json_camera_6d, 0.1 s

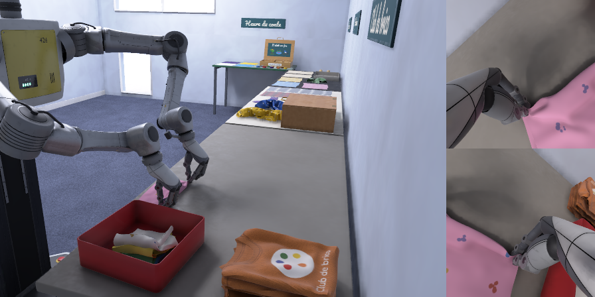R -194 179 1164, -28 88 39, 91 37 -19, 0, tips 17 44 134, 26 54 136, 6 55 135, -12 52 131. L -122 112 1364, -28 88 39, -91 -37 19, 0, tips 18 -45 134, 26 -55 136, 4 -52 134, -11 -51 131. Base. Camera 586, 3 -94 -33
{"right": {"position": [-0.194, 0.179, 1.164], "rotation": [0.312, -0.301, 0.901, 0.909, 0.370, -0.191], "gripper": 0.000, "thumb": [0.017, 0.044, 0.134], "index": [0.026, 0.054, 0.136], "middle": [0.006, 0.055, 0.135], "ring": [-0.012, 0.052, 0.131]}, "left": {"position": [-0.122, 0.112, 1.364], "rotation": [-0.313, 0.300, -0.901, -0.909, -0.370, 0.193], "gripper": 0.000, "thumb": [0.018, -0.045, 0.134], "index": [0.026, -0.055, 0.136], "middle": [0.004, -0.052, 0.134], "ring": [-0.011, -0.051, 0.131]}, "base": [0.000, 0.000, 0.000]}

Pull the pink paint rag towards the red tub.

{"right": {"position": [-0.178, 0.183, 1.159], "rotation": [0.313, -0.302, 0.900, 0.910, 0.367, -0.193], "gripper": 0.000, "thumb": [0.021, 0.076, 0.119], "index": [0.019, 0.034, 0.126], "middle": [0.005, 0.046, 0.131], "ring": [-0.012, 0.052, 0.131]}, "left": {"position": [-0.107, 0.116, 1.359], "rotation": [-0.313, 0.300, -0.901, -0.910, -0.367, 0.194], "gripper": 0.000, "thumb": [0.021, -0.076, 0.119], "index": [0.020, -0.035, 0.127], "middle": [0.005, -0.044, 0.130], "ring": [-0.011, -0.051, 0.132]}, "base": [0.000, 0.000, 0.000]}
